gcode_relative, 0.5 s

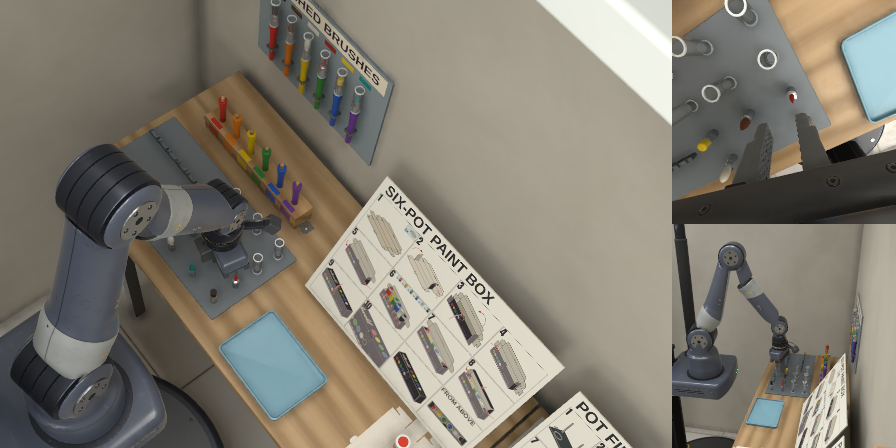R 391 46 93, 4 -1 -100, -25 -97 0, 26. Base. Camera 8 -443 1509, 37 27 -89, 74 -66 11

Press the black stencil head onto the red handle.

G91 G1 X-33.3 Y-14.0 Z-6.6 A1.1 B1.5 C10.8 S26.2
